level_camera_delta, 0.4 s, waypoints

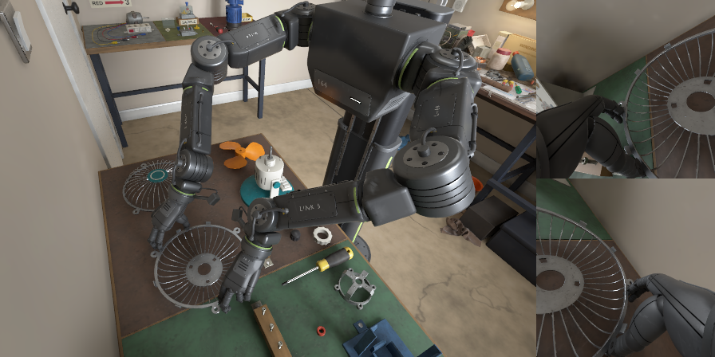R -203 618 425, 0 100 1, -69 1 -72, 66, tips 10 0 104, 19 79 105, 5 78 105, -8 34 56, -17 33 50. L -33 618 292, 0 100 0, 54 0 84, 66, tips 10 0 104, 19 -79 105, 5 -79 105, -8 -33 55, -18 -33 50. Base. Camera 651, 4 68 73, 100 -6 0

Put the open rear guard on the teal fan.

R504500497499499500499t505500501i500500500m500500500r500500500l499500500 L496500503500501501501t505500500i500500500m500500500r500500500l500500500 B500500500
